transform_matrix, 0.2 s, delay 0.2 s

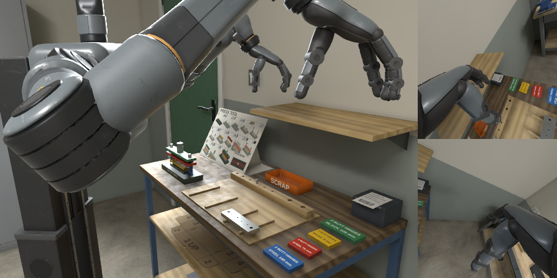R 545 -267 528, 0 0 -100, 100 0 0, 96, tips 17 -13 122, 29 106 123, 6 107 125, -18 107 121. L 489 266 472, 0 0 -100, -100 -1 0, 74, tips 17 -1 124, 28 -91 125, 6 -92 125, -17 -92 121. Base. Camera 390 -766 590, -9 96 -27, 100 9 -3
right matrix: 0.000 1.000 -0.001 0.545 1.000 0.000 0.001 -0.267 0.001 -0.001 -1.000 0.528; gripper: 0.096; thumb: 0.017 -0.013 0.122; index: 0.029 0.106 0.123; middle: 0.006 0.107 0.125; ring: -0.018 0.107 0.121
left matrix: 0.013 -1.000 0.004 0.489 -1.000 -0.013 -0.003 0.266 0.003 -0.004 -1.000 0.472; gripper: 0.074; thumb: 0.017 -0.001 0.124; index: 0.028 -0.091 0.125; middle: 0.006 -0.092 0.125; ring: -0.017 -0.092 0.121
base: 0.000 0.000 0.000

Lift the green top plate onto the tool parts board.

right matrix: 0.000 1.000 0.000 0.544 1.000 0.000 0.000 -0.267 0.000 0.000 -1.000 0.528
left matrix: 0.084 -0.996 -0.003 0.446 -0.996 -0.084 0.002 0.344 -0.002 0.003 -1.000 0.428; gripper: 0.063; thumb: 0.017 -0.009 0.124; index: 0.027 -0.087 0.125; middle: 0.006 -0.086 0.125; ring: -0.016 -0.085 0.121
